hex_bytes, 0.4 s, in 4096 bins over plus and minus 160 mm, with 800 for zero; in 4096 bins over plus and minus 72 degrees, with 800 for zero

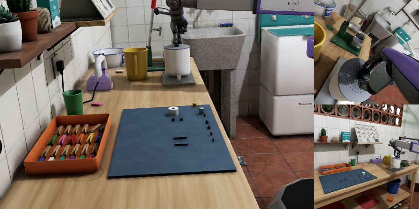R 75 319 1902, 0 100 0, 19 0 98, 29, tips 15 23 122, 24 68 123, 6 67 123, -8 28 66, -17 31 57. Base. Camera 513, -2 32 95, 100 6 0

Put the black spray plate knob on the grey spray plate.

8177F080A8097F6271A8A8087FC7F48008008007FF8237FE8017FF8227FB7FF80E800800800
